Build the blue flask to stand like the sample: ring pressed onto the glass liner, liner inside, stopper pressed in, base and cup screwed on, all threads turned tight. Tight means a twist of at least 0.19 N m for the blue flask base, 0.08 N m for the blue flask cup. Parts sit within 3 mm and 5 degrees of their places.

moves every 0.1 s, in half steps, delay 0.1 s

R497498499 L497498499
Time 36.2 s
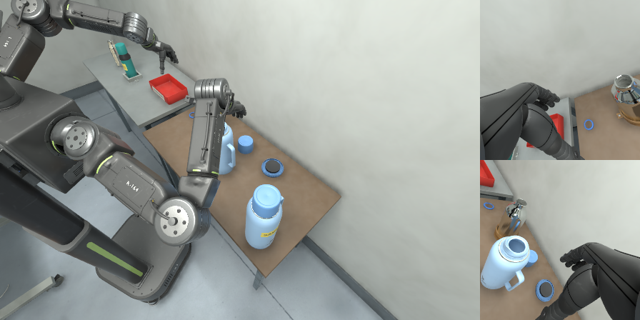C551 R489615380500600500540500592081t513490603i518589604m503590605r489590602l476588586e469604292 L423612466500600500460500408081t513510603i518411604m503410605r489410602l476412586e337558442

B501497499
B503490495
B507480489
B510469484
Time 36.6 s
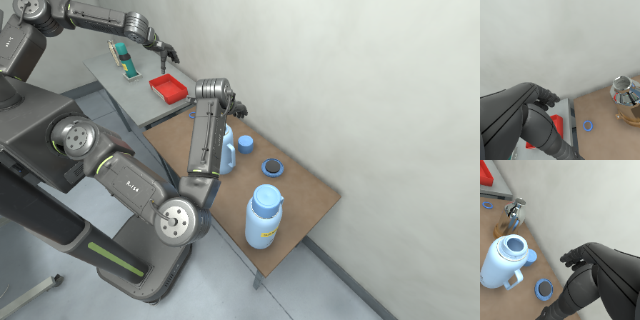C551 R491614379500600500541500591081t513490603i518589604m503590605r489590602l476588586e470604291 L426612465500600500459500409081t513510603i518411604m503410605r489410602l476412586e339558442

B513459479
B515452475
B517446472
B518443471
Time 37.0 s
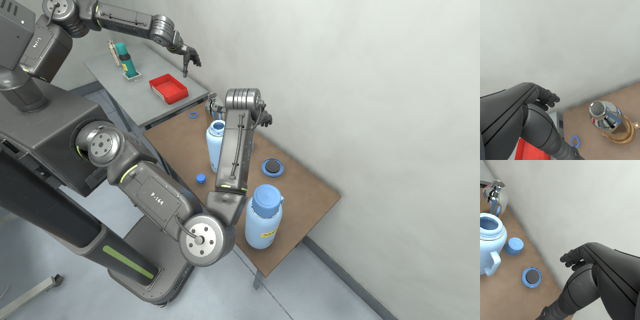C551 R512615368500600500547500588081t513490603i518589604m503590605r489590602l476588586e483604283 L452612458500600500453500412081t513510603i518411604m503410605r489410602l476412586e361558440

L495498498 B518441470
B518441469
B517442470
B516447472
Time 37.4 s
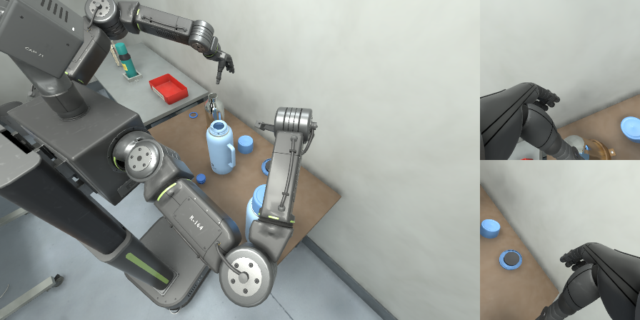C551 R539615350500600500554500584081t513490603i518589604m503590605r489590602l476588586e503604269 L487612445500600500446500416081t513510603i518411604m503410605r489410602l476412586e395558436

B515453476
B513461480
B510470484
B506480489
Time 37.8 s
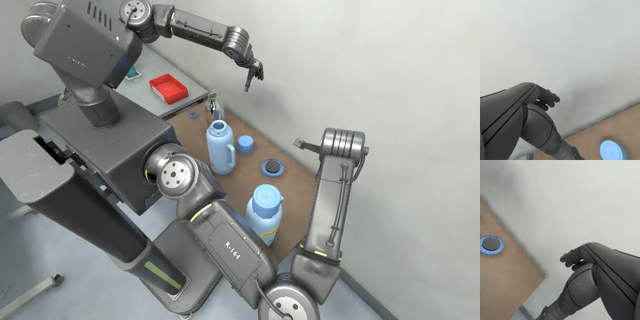C551 R560615334500600500560500580081t513490603i518589604m503590605r489590602l476588586e520604253 L515612432499600500440500420081t513510603i518411604m503410605r489410602l476412586e425558429

B503490495
hold
hold
hold
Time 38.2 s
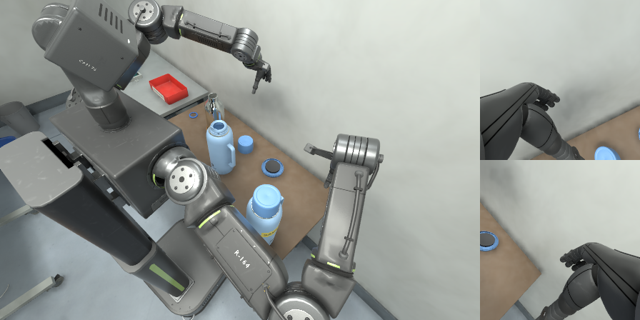C551 R562614332500600500561500579081t513490603i518589604m503590605r489590602l476588586e522604251 L518612431500600500439500421081t513510603i518411604m503410605r489410602l476412586e429558428

hold
hold
hold
hold
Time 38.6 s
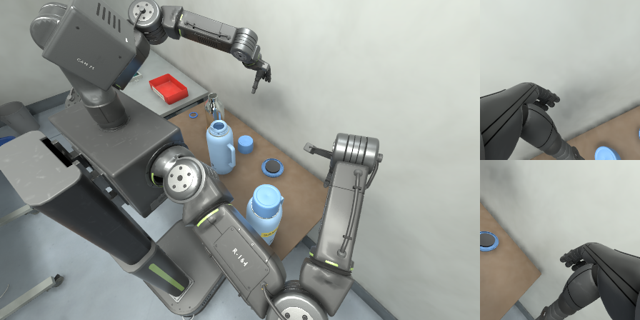C551 R562615332500600500561500579081t513490603i518589604m503590605r489590602l476588586e522604252 L518612431500600500439500420081t513510603i518411604m503410605r489410602l476412586e429558428

hold
hold
hold
hold
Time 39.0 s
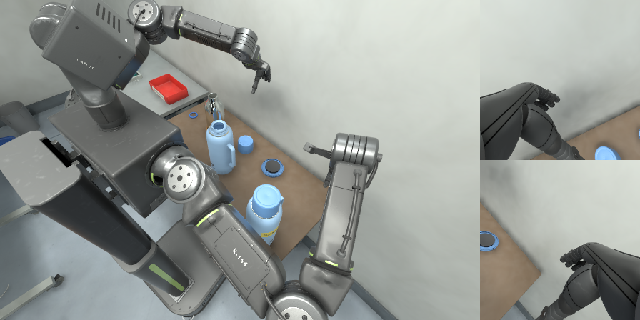C551 R562615332500600500561500579081t513490603i518589604m503590605r489590602l476588586e522604252 L518612431500600500439500421081t513510603i518411604m503410605r489410602l476412586e429558428

hold
Lr500504501
Li501500500m501500500r500524499l501513505
Li502500500r501550481l504539502
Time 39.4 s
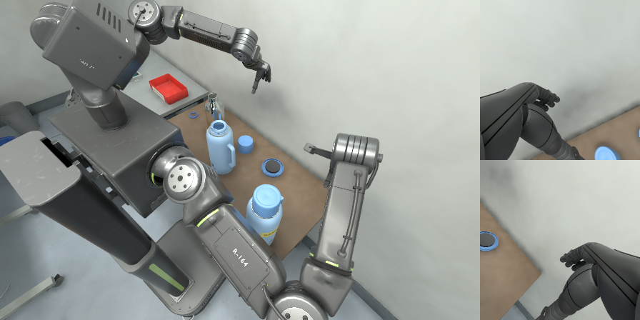C551 R562615332500600500561500579081t513490603i518589604m503590605r489590602l476588586e522604252 L518612431500600500439500421081t513510603i518411604m503410605r489413603l476413586e429558428

Lm502500500r502549459l506553481
Lr502528457l504538461
Lr501506473
Ll500500482
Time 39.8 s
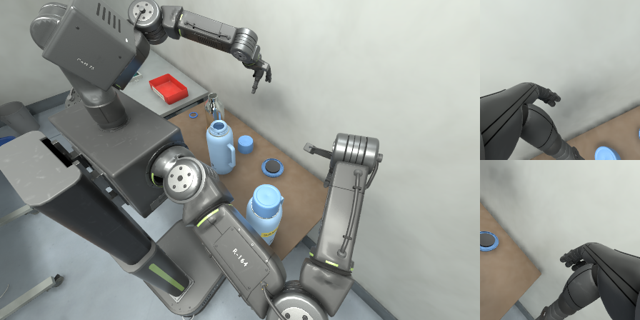C551 R562615332500600500561500579081t513490603i518589604m503590605r489590602l476588586e522604252 L518612431500600500439500421081t513510603i520411604m505410605r491467561l482468561e429558428

hold
L489498506t500499500i500501500m500501500r500500499
L469498519l501500499
L443502537t500498501i500503501m500503500
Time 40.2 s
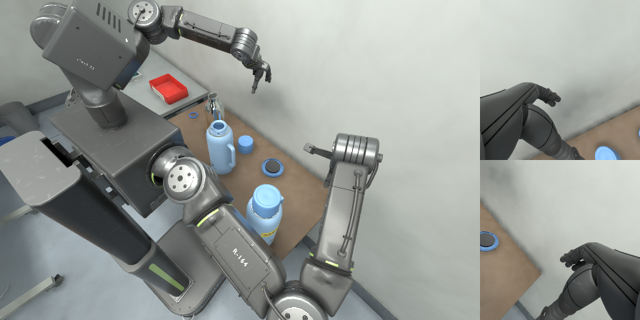C551 R562615332500600500561500579081t513490603i518589604m503590605r489590602l476588586e522604252 L518612431500600500439500421081t513510603i520412604m505411605r491466556l482467551e429558428

L416514557t500498501i500502501
L399526569t500496501i500503501m500504500e409504549
L391536576t500493502i500504501m500501501l500500499e401510550
L391542576t500499500i500501500m500501500e399516544
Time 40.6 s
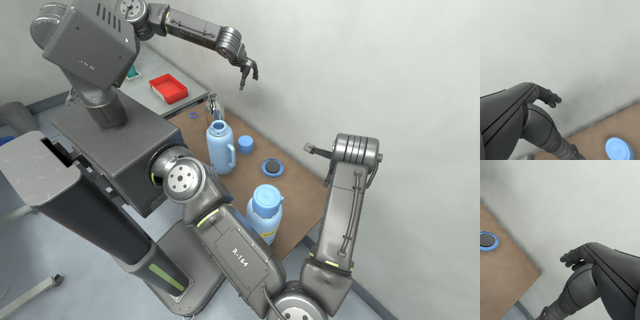C551 R562615332500600500561500579081t513490603i518589604m503590605r489590602l476588586e522604252 L502616443500600500439500421078t513506605i520416606m505415605r491466556l482467550e413558437

L391544575t500498500i500502500m500503500e398524540
L392546574t500495501i500503501m500504500r500500499e397530534
L392548574t500501500i501500500m500501500r501500500e398534530
L392552574t500497500i500503500m500504500r500500501e400538523
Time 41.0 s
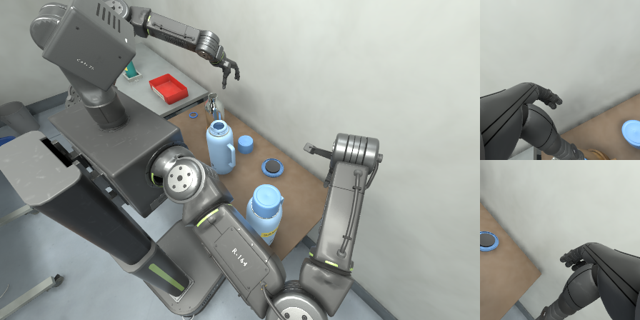C551 R562615332500600500561500579081t513490603i518589604m503590605r489590602l476588586e522604251 L486623454500600500439500421072t513502605i520418606m505417606r492466555l482467550e399561442

L394558573t500499499i500502499r500500501e404540517
L404562565i500502499
L425564552t500501500i500498500
L448558533t500493501i500503501m500505500r500500499
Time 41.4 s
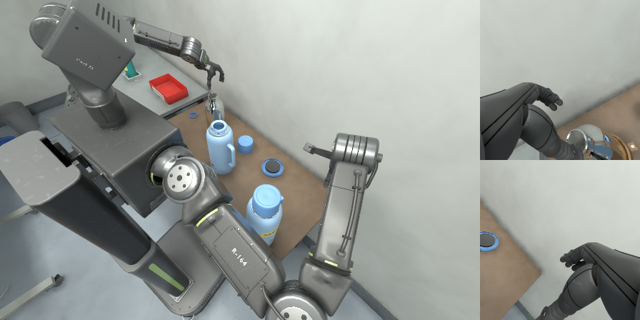C551 R562615332500600500561500579081t513490603i518589604m503590605r489590602l476588586e522604252 L468633466500600500439500421068t513501605i520420605m505421605r492466556l482467550e382568446

L472536516t500499500i500501500m500501500e479532507
L487516507t500493500i500505500m500503500r500500499
Lt500486500i500507500m500506499r500500497l500500498
Lt500503500i500499500m500498500r500500501l500500501
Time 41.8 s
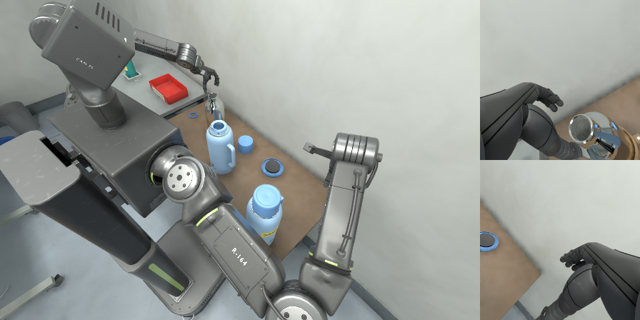C551 R562615332500600500561500579081t513490603i518589604m503590605r489590602l476588586e522604251 L464639470500600500439500421060t513496605i520423606m505424605r492466555l482467550e376574447

Lt500507499r500500501l500500501
Li500496499
hold
L497498499
